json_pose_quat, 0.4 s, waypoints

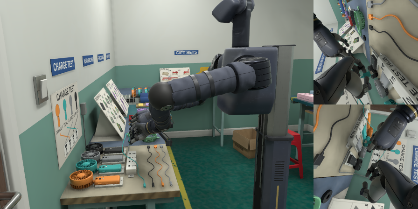R 552 -206 116, 78 -39 -49, 45 89 0, 6, tips 17 32 106, 18 63 108, 6 43 75, -10 40 66, -21 39 59. L 560 -53 88, 87 12 -48, -10 99 7, 4, tips 18 -33 106, 19 -60 108, 6 -45 62, -10 -43 55, -22 -42 51. Base. Camera 397 1113 521, 1 -98 -21, -100 -1 -3
{"right": {"position": [0.552, -0.206, 0.116], "rotation": [0.493, 0.198, 0.839, -0.115], "gripper": 0.006, "thumb": [0.017, 0.032, 0.106], "index": [0.018, 0.063, 0.108], "middle": [0.006, 0.043, 0.075], "ring": [-0.010, 0.040, 0.066], "little": [-0.021, 0.039, 0.059]}, "left": {"position": [0.560, -0.053, 0.088], "rotation": [0.505, -0.025, 0.861, 0.055], "gripper": 0.004, "thumb": [0.018, -0.033, 0.106], "index": [0.019, -0.060, 0.108], "middle": [0.006, -0.045, 0.062], "ring": [-0.010, -0.043, 0.055], "little": [-0.022, -0.042, 0.051]}, "base": [0.000, 0.000, 0.000]}

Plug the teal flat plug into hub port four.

{"right": {"index": [0.017, 0.062, 0.108]}, "left": {"position": [0.559, -0.055, 0.060], "rotation": [0.505, -0.007, 0.858, 0.094], "gripper": 0.000, "thumb": [0.019, -0.043, 0.102], "index": [0.020, -0.050, 0.102], "ring": [-0.010, -0.043, 0.056]}}
